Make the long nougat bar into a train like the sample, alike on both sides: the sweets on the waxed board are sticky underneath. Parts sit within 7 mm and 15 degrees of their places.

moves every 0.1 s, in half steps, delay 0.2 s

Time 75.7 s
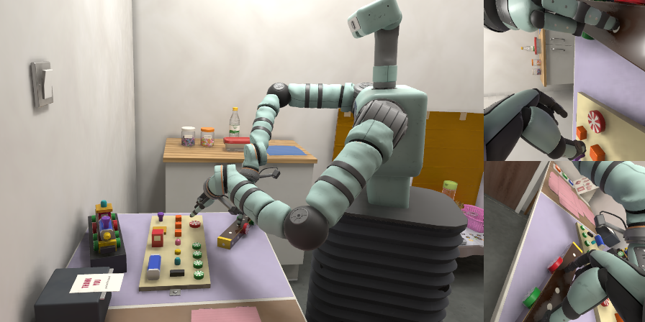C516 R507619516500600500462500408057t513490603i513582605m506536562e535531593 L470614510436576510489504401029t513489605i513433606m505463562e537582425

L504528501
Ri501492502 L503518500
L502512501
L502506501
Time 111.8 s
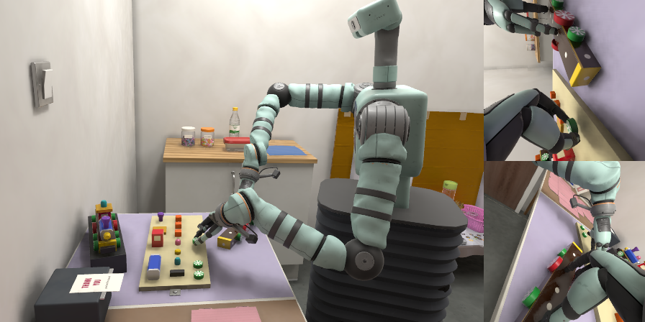C516 R507619516500600500462500408057t513489603i513582605m506536562e535531593 L475618478437577492513500401010t513477604i513445605m506463557e566601432

L512488520494508464500e437476495
L512492523494508464500t500495499i501505499
L511494525494508464500t500494499
L511494525495508465500i501506499m500499499
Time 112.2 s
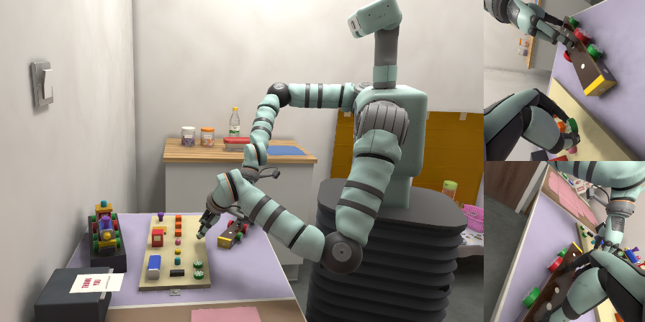C516 R507619516500600500462500408057t513489603i513582605m506536562e535531593 L478616482459591491506493400010t513477604i513445605m506463557e553596430

L509498523494508466500t500493499i501507499m500499498
L508500525492508465500t500495499i501506499
Ri500492501 L507504526495508465500i500505499
L505506525495508465500t500496499i500504499e452478530
